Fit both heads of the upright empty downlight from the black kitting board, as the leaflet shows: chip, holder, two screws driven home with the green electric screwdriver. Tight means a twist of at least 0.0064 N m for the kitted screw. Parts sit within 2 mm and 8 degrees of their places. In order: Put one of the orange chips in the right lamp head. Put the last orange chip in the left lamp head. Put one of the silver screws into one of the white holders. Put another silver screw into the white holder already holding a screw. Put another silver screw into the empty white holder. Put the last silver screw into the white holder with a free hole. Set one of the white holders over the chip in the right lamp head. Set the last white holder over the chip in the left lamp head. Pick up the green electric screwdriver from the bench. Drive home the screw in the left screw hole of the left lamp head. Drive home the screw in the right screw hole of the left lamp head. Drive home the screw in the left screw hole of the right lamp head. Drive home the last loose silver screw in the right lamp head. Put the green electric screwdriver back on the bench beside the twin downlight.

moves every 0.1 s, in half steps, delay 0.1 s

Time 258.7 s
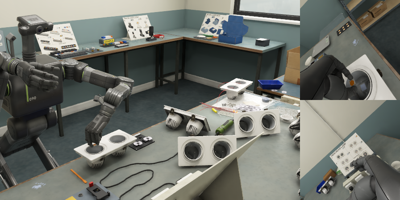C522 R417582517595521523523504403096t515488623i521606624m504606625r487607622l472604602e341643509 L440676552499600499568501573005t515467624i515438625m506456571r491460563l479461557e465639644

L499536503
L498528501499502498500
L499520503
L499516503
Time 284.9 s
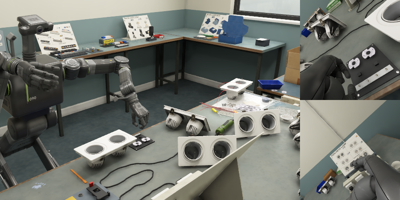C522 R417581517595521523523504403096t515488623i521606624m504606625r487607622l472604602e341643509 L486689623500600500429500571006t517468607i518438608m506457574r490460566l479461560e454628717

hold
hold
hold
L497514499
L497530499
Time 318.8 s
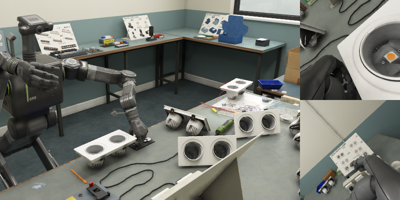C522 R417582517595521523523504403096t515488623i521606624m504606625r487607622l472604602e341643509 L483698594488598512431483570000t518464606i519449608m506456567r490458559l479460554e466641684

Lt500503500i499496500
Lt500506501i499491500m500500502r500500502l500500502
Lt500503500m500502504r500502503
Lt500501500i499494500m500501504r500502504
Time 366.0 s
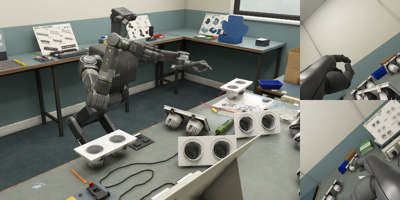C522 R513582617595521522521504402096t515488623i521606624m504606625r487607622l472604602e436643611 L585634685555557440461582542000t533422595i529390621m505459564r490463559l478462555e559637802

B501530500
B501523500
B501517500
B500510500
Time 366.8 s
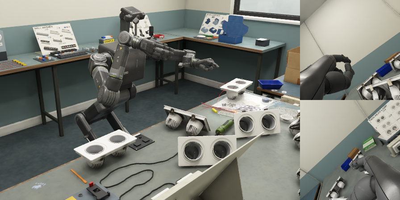C522 R523582628595521521521504402096t515488623i521606624m504606625r487607622l472604602e447643622 L595634696555557440461582542000t533422595i529390621m505459564r490463559l478462555e569637813

hold
hold
hold
hold
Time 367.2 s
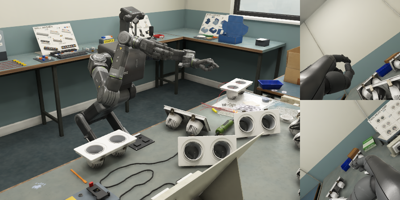C522 R523582628595521521521504402096t515488623i521606624m504606625r487607622l472604602e447643622 L595634696555557440461582542000t533422595i529390621m505459564r490463559l478462555e569637814

hold
Lt500503504m500501502
Lt498520520i498501501m500502517
Lt492548531i496502502m500484546r500499503l501500501
Lt487574525i495503503m500456556l501499503
Lt486562511m501436541r500498506
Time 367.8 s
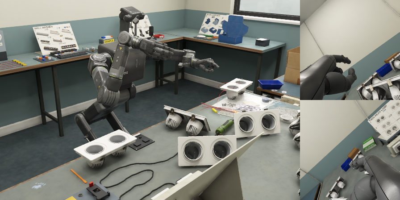C522 R523582628595521521521504402096t515488623i521606624m504606625r487607622l472604602e447643622 L595634696555557440461582542000t531441614i527391622m505461585r490462560l478462555e569637814

Lt489545498m501448516l501500502
Lt494522495m501472501l500500501
Lt497511497i500499500l500500501
Lt499499500i500502500m500500499r500499501l500499501
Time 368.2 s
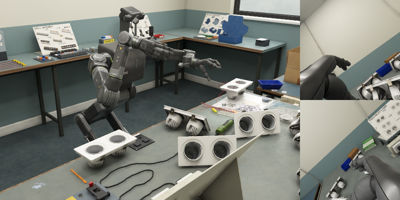C522 R523582628595521521521504402096t515488623i521606624m504606625r487607622l472604602e447643622 L595634696555557440461582542096t516508624i524395625m506396626r490461565l479462558e569637814

R499504504499498498500 L498500494503500503500t499491501i500507501m500507500
R501512508498496494500 L500506485506498506500t500486501i500513501m500512500
R502526518496492489500 L502516468511496513500t500488500i500513500m500513500
R504540526493488483500 L504526453517494520500t500490500i500511500m500512500
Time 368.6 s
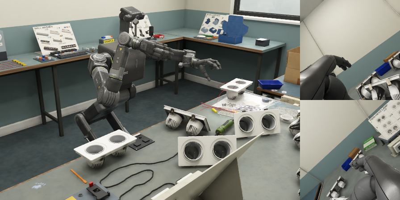C522 R523583629595520522522503403096t515488623i521606624m504606625r487607622l472604602e447645622 L595635695554560441459580544085t515502625i524403626m506401625r490460566l478461559e570637812

R509556535491482478500 L505530437523494526500t500498500i500504500
R510564539490480474500 L506532433528492529500t500487500i500506501m500507500r500500499
R510568543489478472500 L505536429528492529500t500496500i500503500m500502500r500501500
R510566543487478473500 L505538429528492529500t500497500i500503500m500503500r500501500
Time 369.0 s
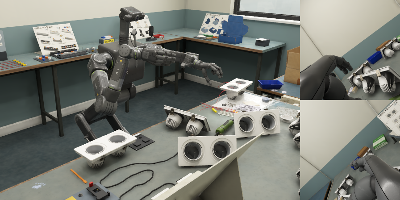C522 R526594637594507533534492406096t515488623i521606624m504606625r487607622l472604602e440667631 L596643683544578455443563553060t515489625i523414626m506415625r490460566l478461559e576639791

R511566543489478472500 L505536431526492529500t500496500i500502500m500504500r499500500e510488398
R511566543489478472500 L507536431527492531500t501481497i500508499m500511498r500499498l501500498e505482398
R511564541490480474500 L507536431526492529500t500501500i500499500m500501500r500499500l501500500
R510558537490482476500 L507538429526492529500t500507500i500499500l500500501
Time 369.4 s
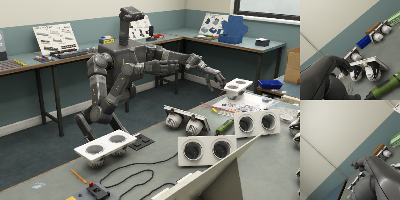C522 R528605644589495545543479412096t515488623i521606624m504606625r487607622l472604602e432680641 L597650671530591470431542559048t515482624i523418626m506420625r490460565l479461559e577637776

R507544529494486481500 L507538429526492529500r500500501
R505530522496490487500 L509540430526492529500
R502512512498494492500 L510542438523494526500m500499500
R500504506 L510546446519494521500
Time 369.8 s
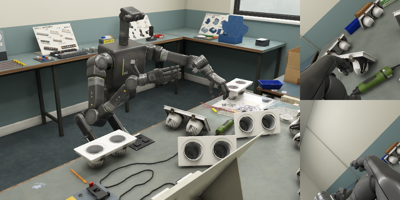C522 R529615650583486554548469418096t515488623i521606624m504606625r487607622l472604602e424687648 L598659657511599489422516561056t515489624i523417626m506418625r490460566l478461560e574634755

L511550463513496515500
L512552477
L510546491503498501500
L507532496
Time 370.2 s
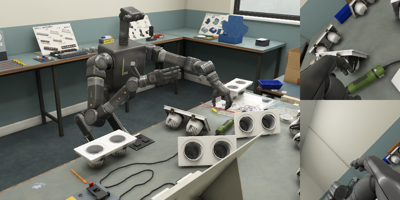C522 R529615651582485555549468419096t515488623i521606624m504606625r487607622l472604602e423687648 L600669649500600500420500560057t515489624i523417626m506417625r490460566l478461560e568634742

L504516499
hold
hold
hold
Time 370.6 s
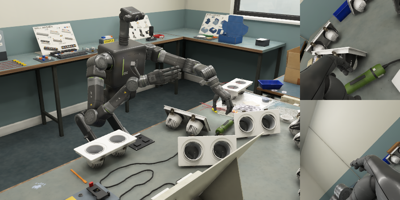C522 R529615651582485555549468419096t515488623i521606624m504606625r487607622l472604602e423687648 L601674648500600500419500559057t515489624i523417626m506417625r490460566l478461560e567636741

hold
hold
R499496503
R497496503
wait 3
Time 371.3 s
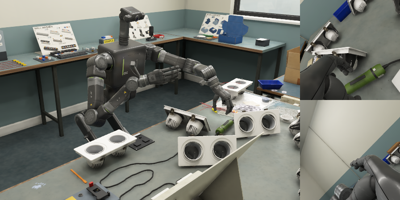C522 R529615651582485555549468419096t515488623i521606624m504606625r487607622l472604602e423687648 L601674648500600500419500559057t515489624i523417626m506417625r490460566l478461560e567636741

L498506492500502500500
L496516482
L492532467501502502500
L492540456501502502500
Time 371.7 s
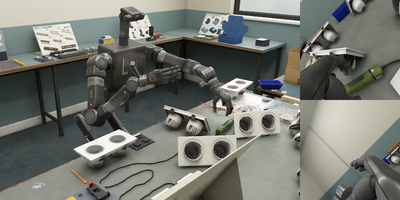C522 R529615651582485555549468419096t515488623i521606624m504606625r487607622l472604602e423687648 L600676646500600500420500560057t515489624i523417626m506417625r490460566l478461560e566637739

L492546454501504502500
L498546461
L504548473500502500500
L508548485
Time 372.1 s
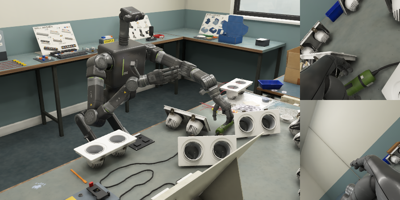C522 R529615651582485555549468419096t515488623i521606624m504606625r487607622l472604602e423687648 L600685637499600501421498561057t515489624i523417626m506417625r490460566l478461560e560638730

L507544496
L504538499
L501526502
L501518502
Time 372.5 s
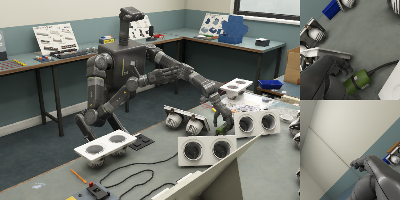C522 R529615651582485555549468419096t515488623i521606624m504606625r487607622l472604602e423687648 L601694636499600501421498562057t515489624i523417626m506417625r490460566l478461560e555640725

hold
L499502503
hold
hold
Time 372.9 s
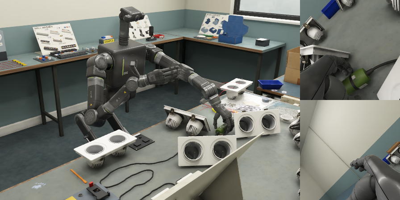C522 R529615651582485555549468419096t515488623i521606624m504606625r487607622l472604602e423687648 L601696636499600501421498562057t515489624i523417626m506417625r490460566l478461560e554641725

hold
hold
hold
L499496504
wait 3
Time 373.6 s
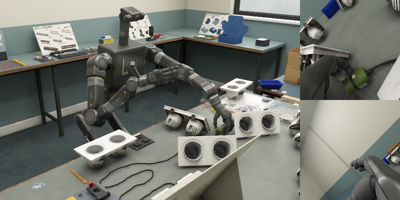C522 R529615651582485555549468419096t515488623i521606624m504606625r487607622l472604602e423687648 L601696636499600501421498561057t515489624i523417626m506417625r490460566l478461560e555642725

Lt500497500i500502500m500503500
Lt500495500i500504500m500505500
Lt500495500i500504500m500505500
Lt500496500i500505500m500505500
Lt500496500i500505500m500505500
Lt500496500i500506500m500505500
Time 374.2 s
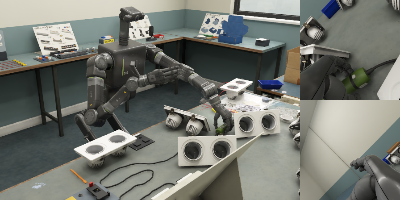C522 R529615651582485555549468419096t515488623i521606624m504606625r487607622l472604602e423687648 L601696636499600501421498561047t515484624i523422626m506423625r490460566l478461560e555642725

Lt500496500i500506500m500505500
Lt500496500i500506500m500505500
Lt500496500i500502500m500505500
L499496503t500499500m501500500
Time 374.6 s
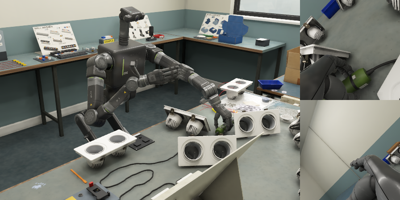C522 R529615651582485555549468419096t515488623i521606624m504606625r487607622l472604602e423687648 L601696636499600501421498561036t515480625i524429626m506429625r490460566l478461560e555642725

Lt500492499i500505499m500503499r500500499l501500499
Lt501483496i499510497m500507497r500500497l501500497
Lt502477494i499513497m499511496
Lr500500497l501500497
Lt502477494i499513497m499511497r500500497l501499498
Ll501499498
